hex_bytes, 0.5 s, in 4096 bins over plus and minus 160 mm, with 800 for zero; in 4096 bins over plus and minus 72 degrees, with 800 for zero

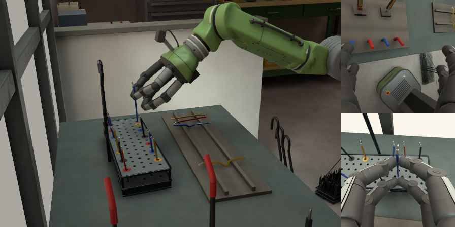R -71 276 789, -75 61 -26, -33 0 94, 0, tips 18 -8 147, 18 7 147, -18 6 147, -18 -7 146. L 294 254 365, -49 81 33, -7 -41 91, 126, tips 18 74 147, 18 -74 147, -18 -74 147, -18 74 147. Base. Camera 394, -1 37 93, 100 3 0

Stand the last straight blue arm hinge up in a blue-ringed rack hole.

6F57FB85C8028057EFFFF800800800800800800800800800800800800800800800800800800000800800800800800800800800800800800800800800800
